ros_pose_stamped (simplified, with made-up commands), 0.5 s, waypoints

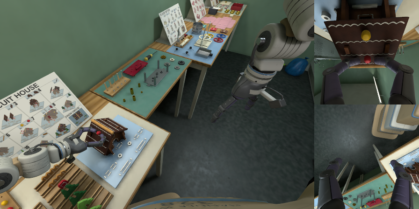R 294 -331 311, 0 0 -100, -11 99 0, 123, tips 0 -70 146, 0 70 147. L 452 145 128, 57 -63 -53, 73 68 -1, 30, tips 0 25 130, 0 -22 131. Base. Camera 90 -20 673, 63 -17 -76, -26 -97 0
right_pose: {position: {x: 0.2941, y: -0.3308, z: 0.3115}, orientation: {x: 0.056, y: -0.998, z: 0.000, w: 0.000}}
right_gripper: {position: 0.1230}
right_thumb: {thumb_x: 0.0000, thumb_y: -0.0701, thumb_z: 0.1464}
right_index: {index_x: 0.0000, index_y: 0.0695, index_z: 0.1470}
left_pose: {position: {x: 0.4521, y: 0.1454, z: 0.1279}, orientation: {x: 0.349, y: 0.803, z: -0.198, w: 0.441}}
left_gripper: {position: 0.0302}
left_thumb: {thumb_x: 0.0000, thumb_y: 0.0250, thumb_z: 0.1299}
left_index: {index_x: 0.0000, index_y: -0.0218, index_z: 0.1308}
base: {forward: 0.0000, left: 0.0000, turn_left: 0.000}

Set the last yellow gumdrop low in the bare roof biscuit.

right_pose: {position: {x: 0.2939, y: -0.3307, z: 0.3116}, orientation: {x: 0.056, y: -0.998, z: 0.001, w: 0.000}}
right_gripper: {position: 0.1229}
right_thumb: {thumb_x: 0.0000, thumb_y: -0.0697, thumb_z: 0.1463}
left_pose: {position: {x: 0.4341, y: 0.1454, z: 0.1373}, orientation: {x: 0.349, y: 0.803, z: -0.198, w: 0.441}}
left_gripper: {position: 0.0279}
left_thumb: {thumb_x: 0.0000, thumb_y: 0.0225, thumb_z: 0.1300}
left_index: {index_x: 0.0000, index_y: -0.0220, index_z: 0.1307}
base: {forward: 0.0002, left: 0.0001, turn_left: 0.000}
